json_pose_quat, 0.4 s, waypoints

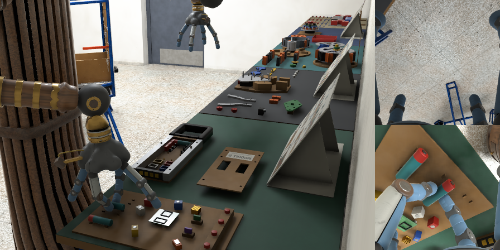R 458 -451 28, 11 0 -99, 2 100 0, 12, tips 0 -14 178, 129 0 171, 0 17 178, -133 0 167. L 249 867 217, 0 0 -100, 0 -100 0, 195, tips 0 110 179, 110 0 179, 0 -110 179, -110 0 179. Base. Camera 1000 -1324 619, -33 88 -35, 94 35 -1
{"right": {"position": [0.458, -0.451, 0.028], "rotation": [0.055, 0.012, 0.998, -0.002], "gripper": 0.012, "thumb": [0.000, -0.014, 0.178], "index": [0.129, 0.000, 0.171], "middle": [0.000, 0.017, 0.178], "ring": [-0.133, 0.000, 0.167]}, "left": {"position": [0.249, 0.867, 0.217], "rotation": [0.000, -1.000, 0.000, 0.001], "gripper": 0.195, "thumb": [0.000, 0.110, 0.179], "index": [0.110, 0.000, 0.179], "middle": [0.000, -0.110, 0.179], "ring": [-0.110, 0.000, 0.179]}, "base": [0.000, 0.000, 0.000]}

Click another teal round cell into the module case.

{"right": {"position": [0.461, -0.402, 0.067], "rotation": [0.056, 0.015, 0.998, 0.028], "gripper": 0.000, "thumb": [0.000, -0.003, 0.172], "index": [0.126, 0.000, 0.172], "middle": [0.000, 0.000, 0.168], "ring": [-0.122, 0.000, 0.174]}, "left": {"position": [0.249, 0.867, 0.216]}}
